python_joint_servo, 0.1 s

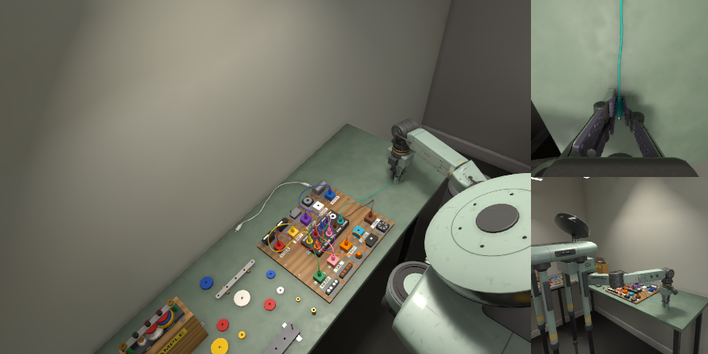R joints 98 102 -95 78 -78 88 80, 536 -515 20, 0 0 -100, 98 -19 0, 12. Torso joints 583. Base. Camera 157 437 1129, 53 -42 -73, -72 -68 -14
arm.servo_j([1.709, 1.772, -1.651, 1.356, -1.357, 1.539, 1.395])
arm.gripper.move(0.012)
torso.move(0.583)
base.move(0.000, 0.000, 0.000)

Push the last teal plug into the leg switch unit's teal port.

arm.servo_j([1.718, 1.807, -1.616, 1.356, -1.329, 1.571, 1.337])
arm.gripper.move(0.010)
